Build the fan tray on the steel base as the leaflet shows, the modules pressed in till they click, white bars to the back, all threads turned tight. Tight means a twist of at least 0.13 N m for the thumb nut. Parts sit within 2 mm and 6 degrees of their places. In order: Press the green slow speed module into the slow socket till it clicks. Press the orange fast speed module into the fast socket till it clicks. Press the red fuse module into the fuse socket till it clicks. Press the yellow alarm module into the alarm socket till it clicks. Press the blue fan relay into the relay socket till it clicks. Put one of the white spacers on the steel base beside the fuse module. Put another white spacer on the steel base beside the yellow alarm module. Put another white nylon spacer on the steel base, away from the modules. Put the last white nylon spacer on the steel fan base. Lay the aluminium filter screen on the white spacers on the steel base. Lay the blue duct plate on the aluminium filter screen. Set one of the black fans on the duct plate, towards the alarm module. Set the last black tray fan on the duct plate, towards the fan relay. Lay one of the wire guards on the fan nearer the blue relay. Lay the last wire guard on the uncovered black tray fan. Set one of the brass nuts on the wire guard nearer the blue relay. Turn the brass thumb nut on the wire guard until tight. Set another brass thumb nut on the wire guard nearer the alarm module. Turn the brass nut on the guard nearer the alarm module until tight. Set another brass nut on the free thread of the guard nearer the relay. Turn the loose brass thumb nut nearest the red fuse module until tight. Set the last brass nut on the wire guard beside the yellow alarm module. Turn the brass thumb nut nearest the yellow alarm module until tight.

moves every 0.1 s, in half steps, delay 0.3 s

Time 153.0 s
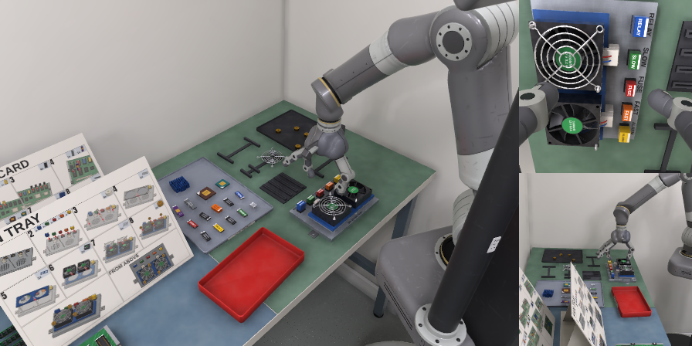C539 R541691478502600499430502572084t500444676i530625657m500551678r470624657e582562412

R447512594501502503500
R446516596
R446522596
R446526596504502502500e446566563
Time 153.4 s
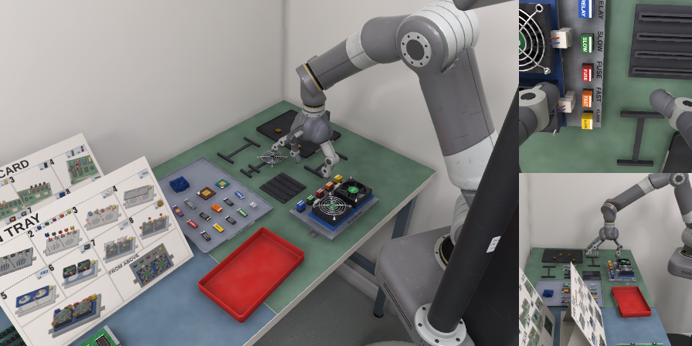C539 R533689492502600499431502572085t500445676i530625657m500552678r470625656e570569421

R447528594e451570561
R448530593503502504500e460578567
R451534590
R456536581
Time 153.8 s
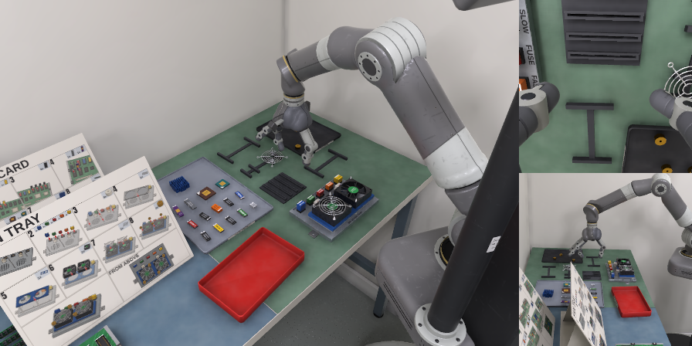C539 R520694516501600499432502574084t500445676i530625657m500552678r470625656e557582436

R462534566
R474532545503502504500
R485528526
hold
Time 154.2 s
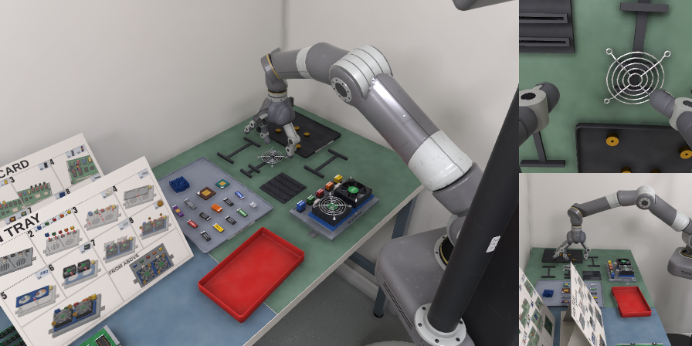C539 R509701536501600499433501574084t500445676i530625657m500552678r470625656e549601452

R499502502
hold
hold
R500516500502498501500
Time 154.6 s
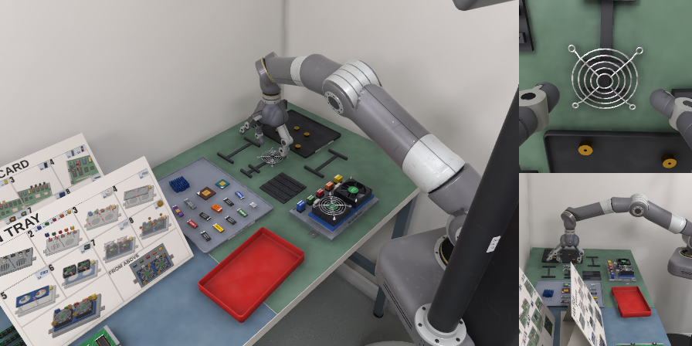C539 R505707543500600500434500575084t500445676i530625657m500552678r470625656e548611458

R500534500
R500540500
R500534500500498500500t500504500m500496500
R501522498t500505500m500495500
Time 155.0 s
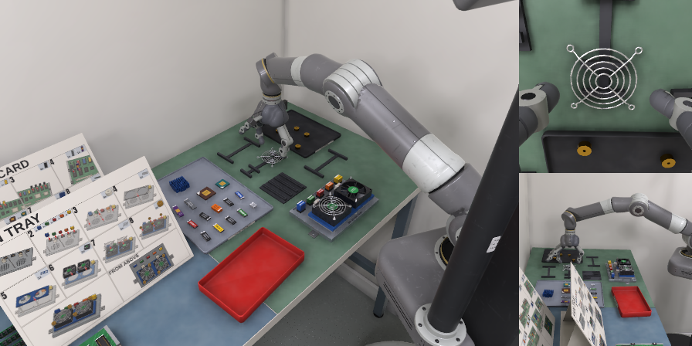C539 R505707543499600500433499575084t500445676i530625657m500553678r470625656e548610458

R500510500t500505500m500495500
Rt500505499m500495498
R502502501t500505498m500495496
Rt500505497m500494493
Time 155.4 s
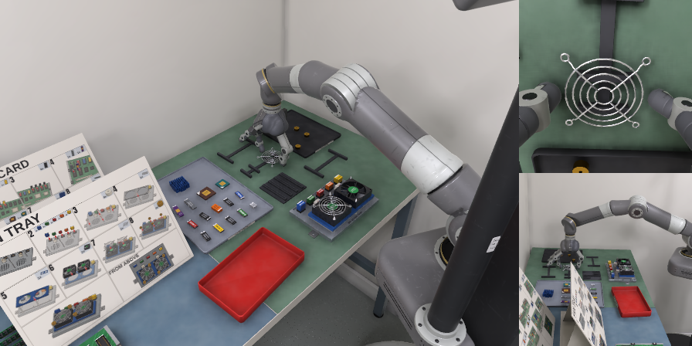C539 R505716542499600501432499573080t500447676i530625657m500550678r470625656e547613459

Rt500502501i500499501m500496501r500499501
R500500500t500504501i500495504m500492502r500495504
Rt500507501i500493506m500489502r500493506
Ri500493506r500493506
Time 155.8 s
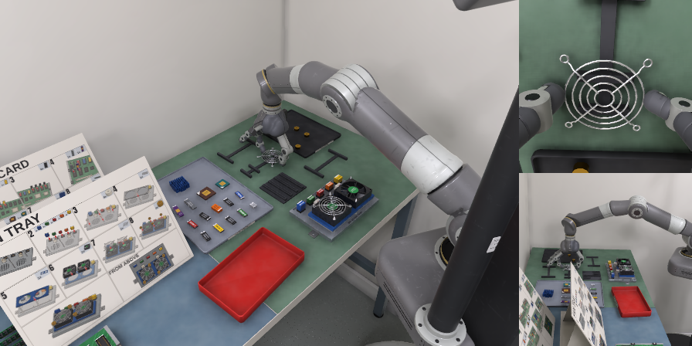C539 R505716542499600501432499574073t500450675i530625657m500546675r470625656e547613459

R500500500t500508500i500492506m500488497r500492506
R500494500i500492506r500492506
R501484498i500492506r500492506
R506470492i500492505m500489497r500492505
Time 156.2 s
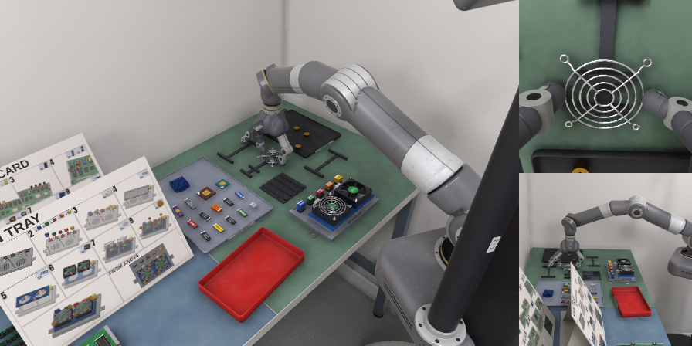C539 R505716543499600501432499573071t500450675i530620661m500545676r470620661e547613459

R516462485i500492505r500492505
R528462473i500492505r500492505
R541466460i500492505r500492505
R554466446e519426449
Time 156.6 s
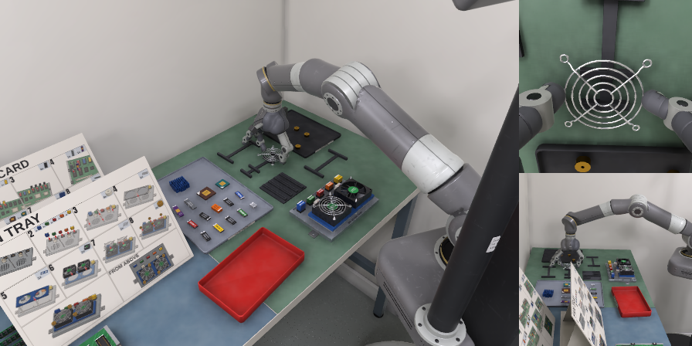C539 R506714542499600501432499573071t500450676i530611668m500544675r470611668e548611458

R565466437
R570470431499498497500
R573474428
R575476425
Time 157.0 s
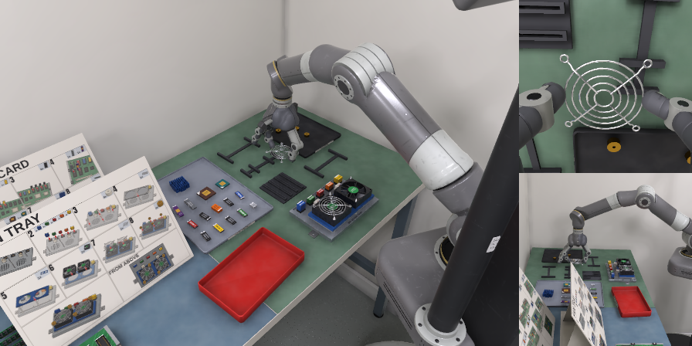C539 R515705533499600501432498574071t500450676i530600675m500544675r470600674e552596449

R577478426
R577480426498498499500
R577482426
R577486426
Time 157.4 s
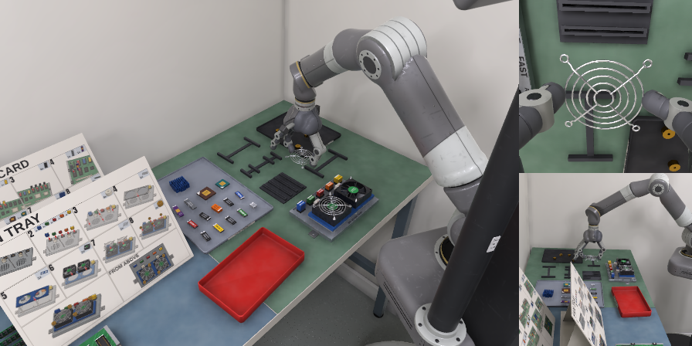C539 R529700519499600502432498573071t500450676i530599675m500544675r470599675e561579436

R577490426
R573496428
R568500435
R552510449499498497500
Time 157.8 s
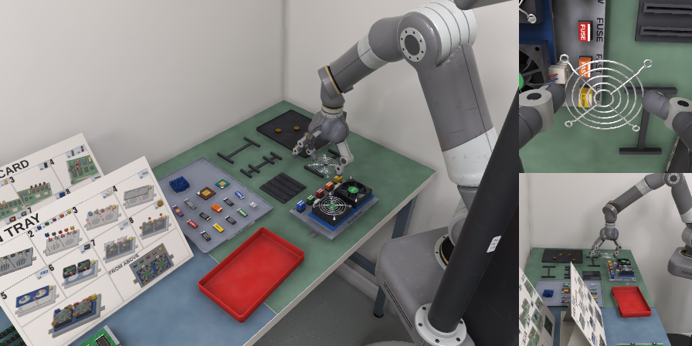C539 R548695500498600502431498572071t500450676i530599675m500544675r470599675e576567424

R533516467
R516512485
hold
hold
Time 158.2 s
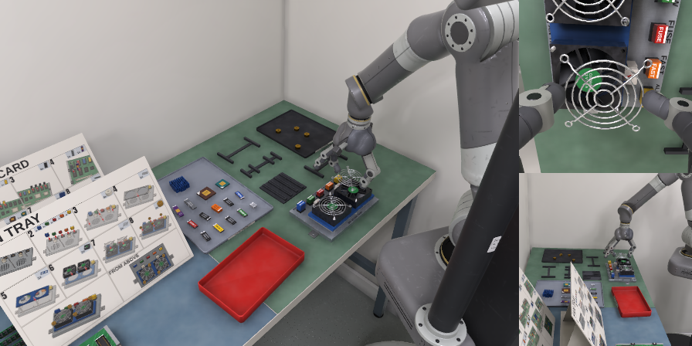C539 R562696485499600502430498572071t500450676i530599675m500544675r470599675e588561415

hold
R499506502495500496500
R496512503492502494500
R496512503e473510510
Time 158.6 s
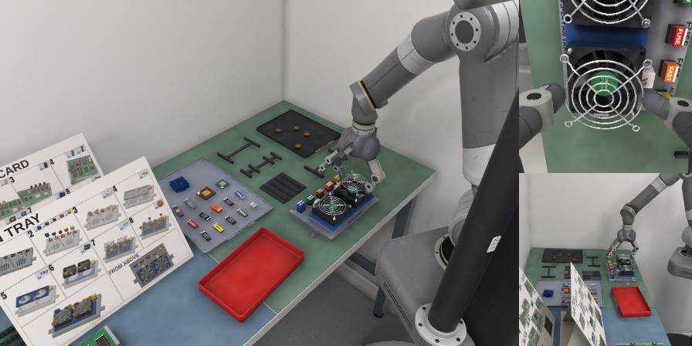C539 R564697483499600501430499572071t500450676i530599675m500544675r470599675e589560415

R500510500
R501506498
R500506500
R500508500
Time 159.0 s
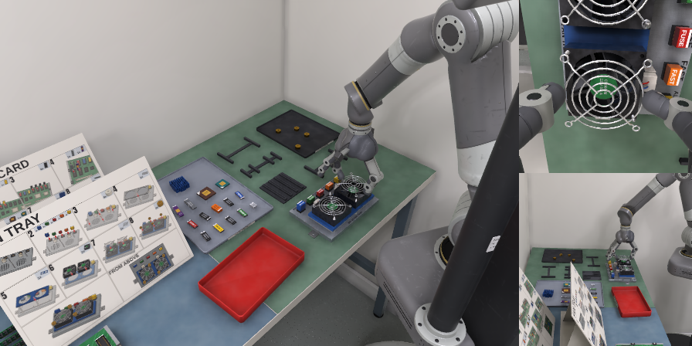C539 R564699484502600497431504572071t500450676i530599675m500544675r470599675e585562417

R500506500
R500504500
R500506500
hold
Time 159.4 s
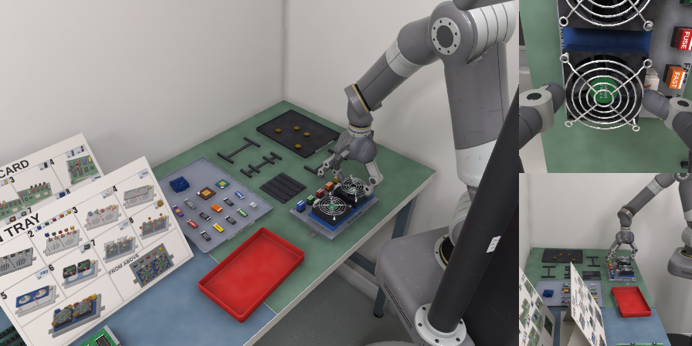C539 R564701484502600497431503572071t500450676i530599675m500544675r470599675e583563418

R500504500
hold
hold
hold
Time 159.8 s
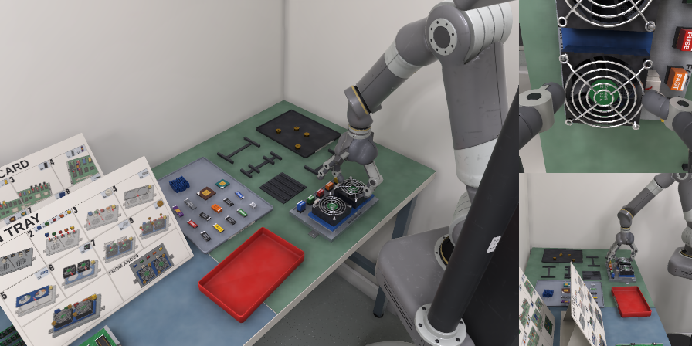C539 R564702484502600497431503572071t500450676i530599675m500544675r470599675e583563418

R501502498
R501504498
R500504500
R500504500
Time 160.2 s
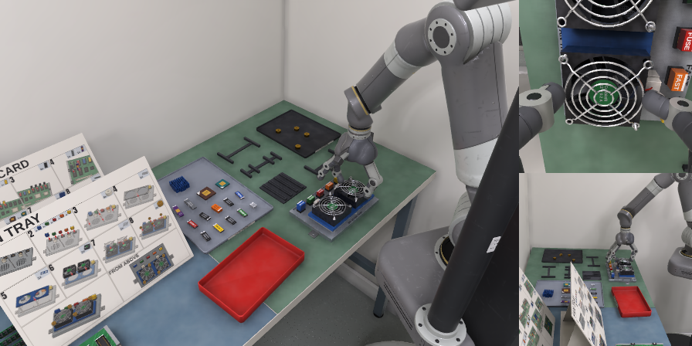C539 R564702484502600497431503572071t500450676i530599675m500544675r470599675e582563419

hold
hold
hold
Rt500504500m500495500
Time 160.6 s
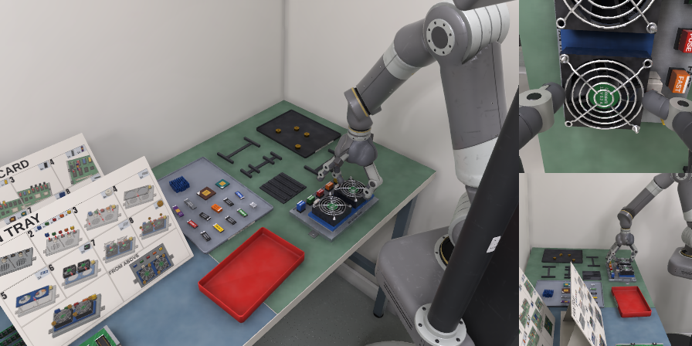C539 R564703483502600498431503572071t500450676i530599675m500544675r470599675e582563419

Rt500499500m500499500
Rt500498500m500501503
Rt500497500m500502503
Rt500496500m500503503
Rt500495500i500507496m500506501r500507496
Rt500497500i500514491m500506501r500514491
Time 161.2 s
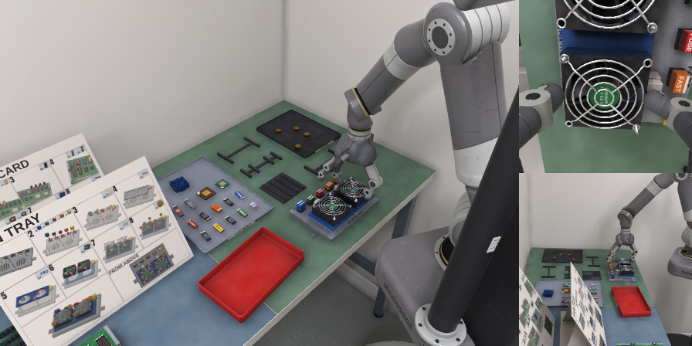C539 R564703483502600498431503572075t500449676i530599675m500547676r470599675e582563419

Ri500519488m500504500r500515491
Ri500517487r500514490
Ri500512490r500513490
Ri500508494r500510492
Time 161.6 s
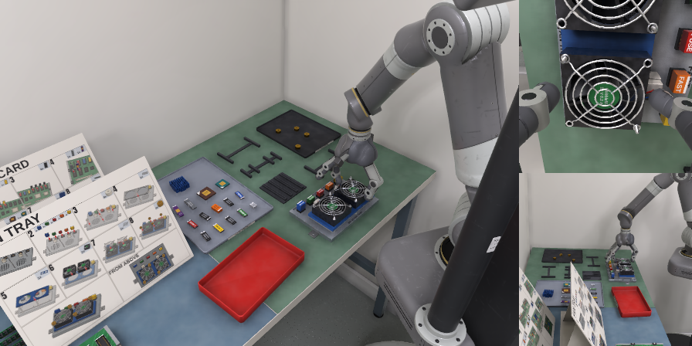C539 R564703483502600498431503572084t500445676i530608670m500553678r470608670e582563419

hold
hold
Rr500501499
R502490501t500508497m500492498
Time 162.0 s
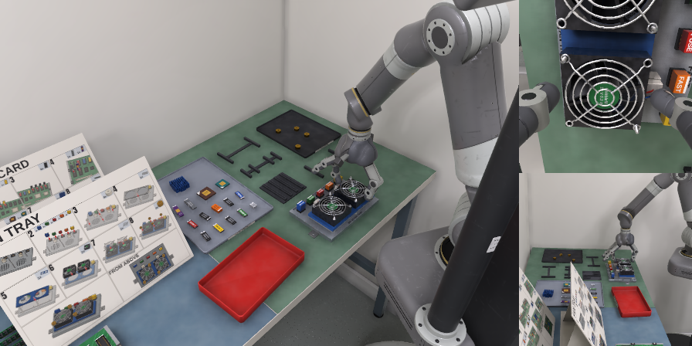C539 R564703483502600498431503572085t500445676i530622659m500553678r470622660e582563419

R501470503t500512491i500500499m500488492
R495456515500496500500t500512490m500488490
R489454537500492500500t500512486i500501499m500487485
R480462566500490500500t500512489m500489489
R475476586500488500500t500509492m500489493
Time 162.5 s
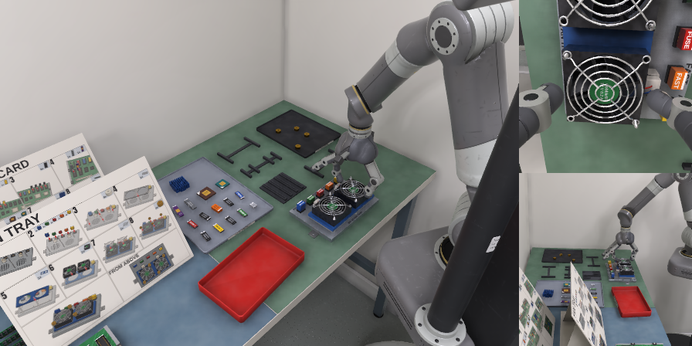C539 R564701484502600498431503572077t500449675i530624657m500549677r470623658e584562418

R473490596502486501500m500491498
R472498597502484501500t500502498m500494499
R473504596502484501500t500502500m500494499
R473510596504486502500t500505502m500496500e460544561
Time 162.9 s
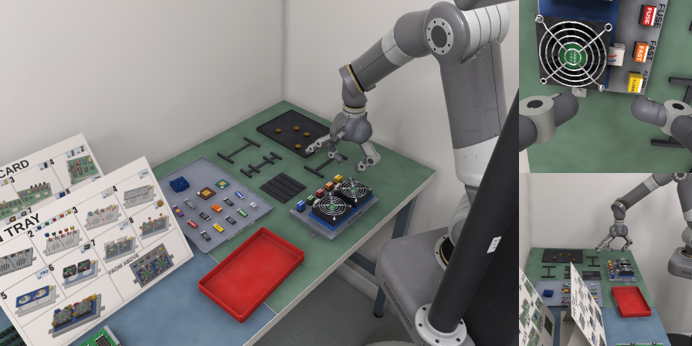C539 R560692497502600498425503567041t500466659i530625656m500531661r470623659e581564422

R471512595504484502500t500503501m500499499
R471514595504484502500t500504500i500497503m500498499r500500499
R474518598504486502500t500502500i500500501m500499500r500502498
R475520596504486502500t500500499m500499500r500502498
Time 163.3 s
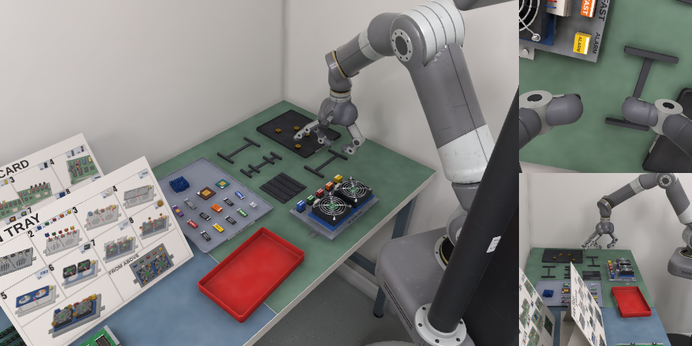C539 R554692519502600499418502557030t500470657i530625657m500523660r470623659e572574436

R473522596504484502500t500502499i500497502m500496499r500502498
R471522595504484502500t500501500i500500499m500499500r500504497
R474526594503486504500t500502500i500500499m500497499r500502498
R475530592503486504500t500502501i500505495m500502501r500504496
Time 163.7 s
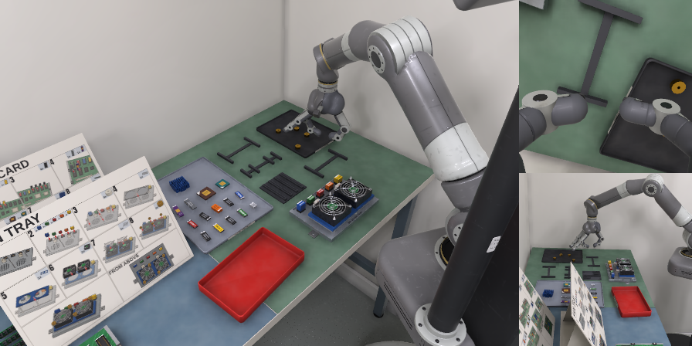C539 R549696538502600500412502548026t500473658i530624657m500522659r470621660e567587452

R476532584504486502500i500505496
R479530572504488502500i500508493
R483528554504492502500t500501500i500505496
R491528538504494502500i500503497
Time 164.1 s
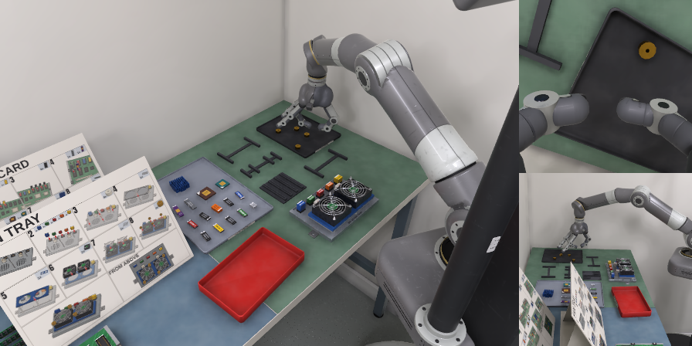C539 R542702561500600501407500536022t500474657i530619662m500520659r470623659e566606469

R494520522
R498508508
hold
R498498499
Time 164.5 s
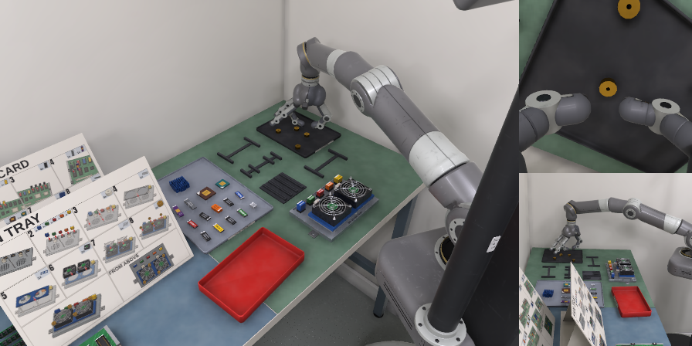C539 R538709574500600502404499529023t500475658i530624658m500522660r470625657e568625479

R498498499500500500500
R500500500
hold
R500508500
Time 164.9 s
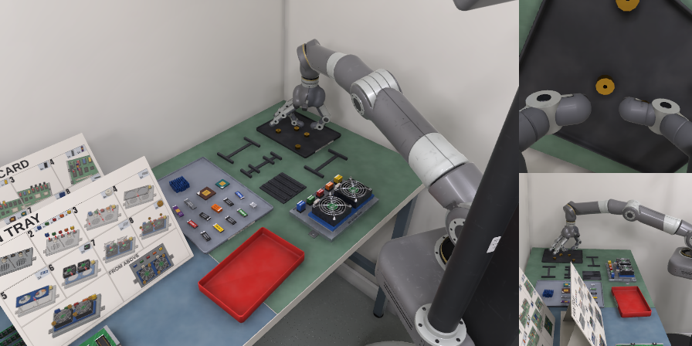C539 R538710575500600502404499529023t500476658i530625657m500522660r470625657e568626480

R499522502500502500500
R499530502
R500532500499502502500
R501524498t500505500m500495500
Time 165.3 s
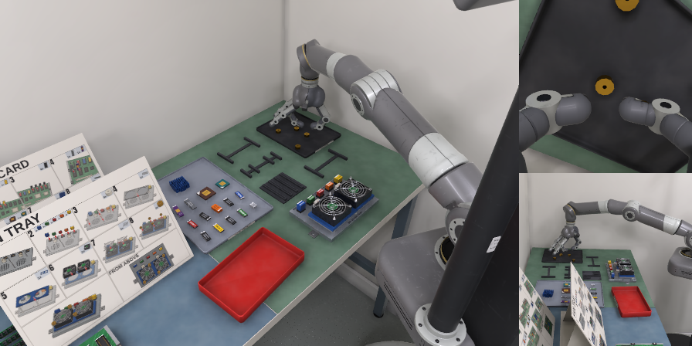C539 R538710575500600502404499529023t500476658i530625657m500522660r470625657e568627480

R500514500
R499506502m500495500
Rt500504500m500495500
Rt500498500m500495500
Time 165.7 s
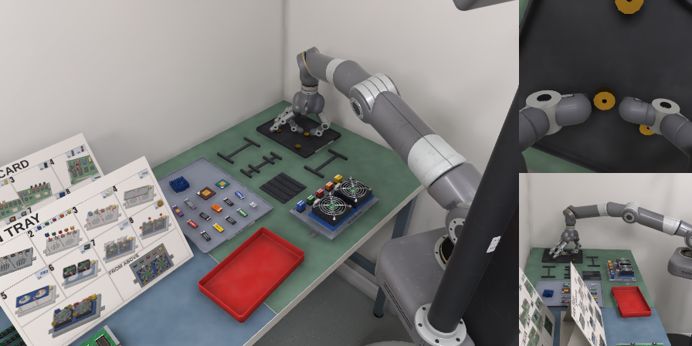C539 R538716575499600502405499531023t500476658i530625657m500522660r470625657e568630481

Rt500499499m500499499
Rt500501498i500497502m500497497r500497503
Rt500503498i500493506m500497497r500494505
Rt500503499i500493506m500496499r500493506
